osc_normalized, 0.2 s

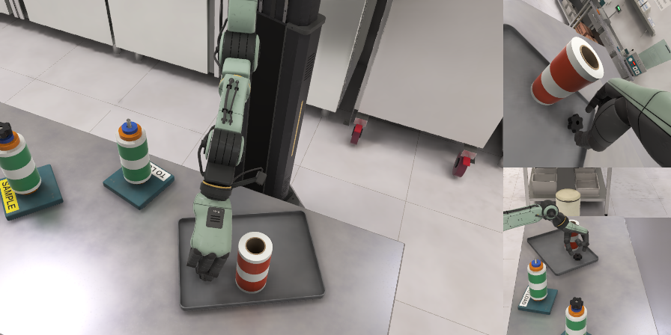R 638 337 58, 17 -19 -97, 75 66 0, 30, tips 20 22 148, 20 89 150, 8 52 90, -13 48 80. Camera 1019 675 917, -57 -37 -73, -60 80 7

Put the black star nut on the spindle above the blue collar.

[0.001, 0.000, -0.092, -0.005, -0.005, 0.007, 0.49, 0.000, 0.000, 0.000, 0.000, 0.000, 0.000, 0.000, 0.000, 0.000, 0.000, 0.000, 0.000]
